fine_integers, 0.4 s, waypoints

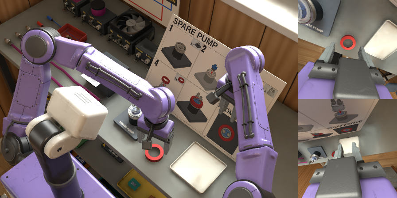R 532 -110 191, 0 0 -100, 0 -100 0, 30. L 368 22 61, 0 1 -100, 29 -96 -1, 76. Base. Camera -89 -376 1076, 44 41 -79, 70 -72 2
53169,-11028,19135,31408,-21,4,2965,36803,2180,6125,-30992,-4636,43,7605,0,0,0

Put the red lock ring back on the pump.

53161,-10997,19124,31418,-6,3,2965,36675,1849,1349,-31069,-4640,24,7605,0,-4,1
